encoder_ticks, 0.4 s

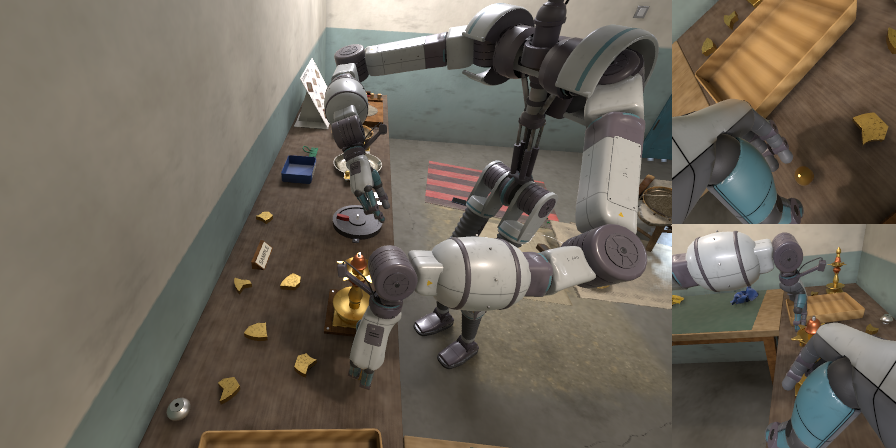R joints 83 45 -91 110 97 -35 19, 544 47 223, -43 41 -81, 69 72 0, 29, tips 21 24 153, 22 92 155, 9 54 93. L joints 58 40 -46 75 42 -88 71, 769 372 94, -24 -29 -93, -61 -70 38, 46, tips 22 -24 153, 34 -90 155, 9 -91 154. Torso joints 550. Base. Camera 1062 763 839, -36 -70 -61, -90 43 4
2988,2556,1011,3294,3150,1646,2260,29,21,24,153,22,92,155,9,54,93,2706,2508,1525,2905,2531,1052,2853,46,22,-24,153,34,-90,155,9,-91,154,550,0,0,2048

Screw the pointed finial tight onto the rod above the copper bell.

2988,2555,1013,3291,3158,1641,2254,29,22,23,153,22,92,155,9,54,93,2706,2507,1525,2903,2529,1054,2854,41,21,-26,153,34,-90,154,9,-90,154,550,0,0,2048
